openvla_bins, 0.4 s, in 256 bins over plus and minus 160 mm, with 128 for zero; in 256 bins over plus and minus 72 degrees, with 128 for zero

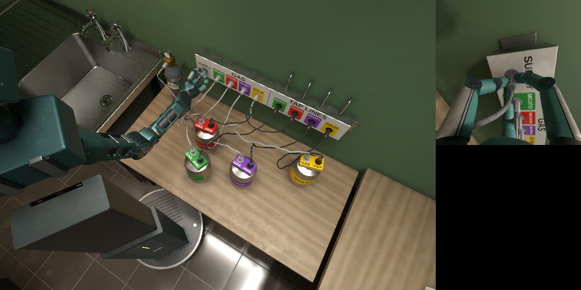R -76 -343 1258, 52 -74 43, 57 -8 -82, 10, tips 0 -9 147, 17 10 151, -9 5 148. Base. Camera 1293, -2 -41 -91

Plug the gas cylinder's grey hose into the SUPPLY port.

131 126 129 128 128 128 75 128 128 128 128 128 128 128 128 128 128 128 128
